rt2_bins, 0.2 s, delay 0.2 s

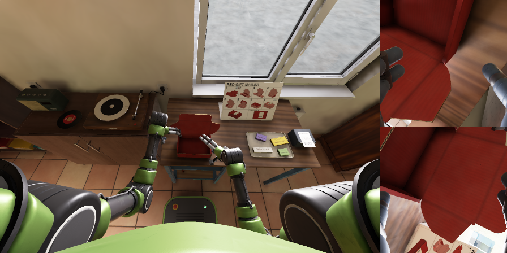R 453 -110 173, 69 51 -51, 26 49 83, 126, tips 0 -75 145, 12 74 147, -12 74 146. L 521 117 158, 17 -44 -88, -8 89 -46, 95, tips 0 57 146, 12 -55 147, -12 -55 147. Base. Head 0 58. Camera 100 1 946, 53 0 -85, 0 -100 0

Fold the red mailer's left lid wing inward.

0 137 127 116 128 129 126 0 128 128 128 128 128 128 128 128 128 153 131 136 88 119 154 63 128 128 128 128 128 128 128 128 128 128 128 128 128 128
